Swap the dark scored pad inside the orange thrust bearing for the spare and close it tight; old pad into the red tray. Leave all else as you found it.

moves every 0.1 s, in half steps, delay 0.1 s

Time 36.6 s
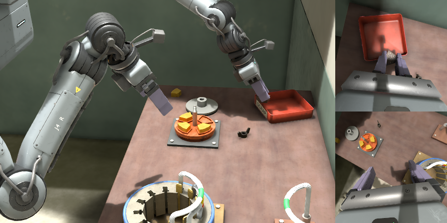C530 R489625481543587525548501413094e423636418 L576668564551586498497500400026e480572588

L542502520502478499500
L526502513502486499500
hold
hold
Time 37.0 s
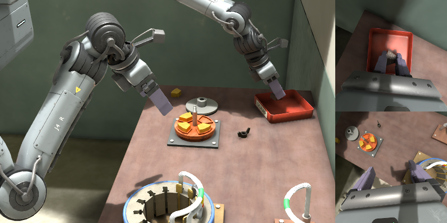C530 R489625481543587525548501413094e423636418 L584668567551586506513500401026e483575580

hold
L504508502
L508518504
L505532503500498500500
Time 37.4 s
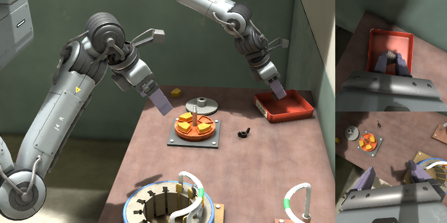C530 R489625481543587525548501413094e422636418 L584670568551586506513500401026e484576579

L503540503
L501536502
L500524500
L500516500
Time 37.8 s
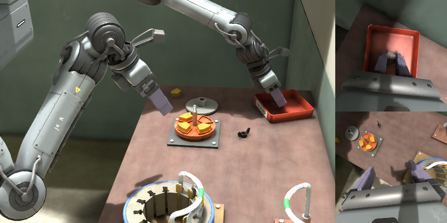C530 R489625481543587525548501413094e422636418 L585677568551586507513500401026e484582574

L501512502500500500511
hold
L499504498
hold
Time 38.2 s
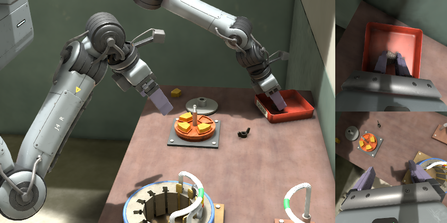C530 R490625481543587525548501413094e422636418 L585679568551586507513500401033e485583573

hold
hold
L501490502
L500478500
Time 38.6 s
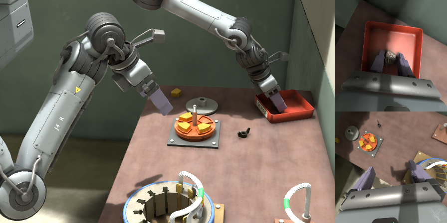C530 R489625481543587525548501413094e422636418 L585679568551586507513500401037e485582573

L497460503
L491452505500498500512
L475464510501492502500
L454480517500486503500e478470552
